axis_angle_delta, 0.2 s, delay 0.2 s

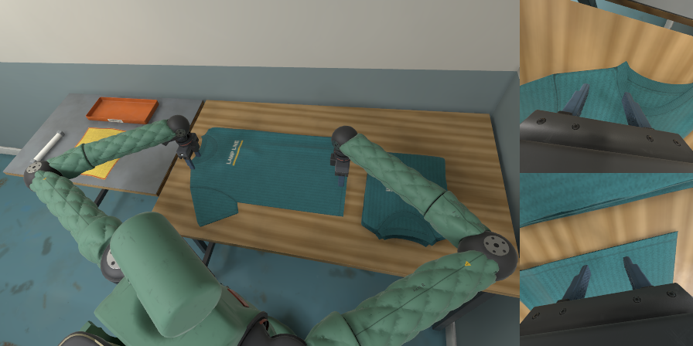R 750 -68 50, -2 -1 -100, -95 -32 2, 60. L 549 524 49, -3 0 -100, 95 33 -3, 60. Base. Camera 71 -327 1078, 43 43 -80, 54 -83 -16

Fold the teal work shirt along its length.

right position: -3.4 -1.1 -2.1; rotation: 0.61 -0.79 0.02 1.5
left position: -3.4 -1.2 -2.0; rotation: 0.15 -0.99 -0.04 1.3
base: 0.0 0.0 0.0
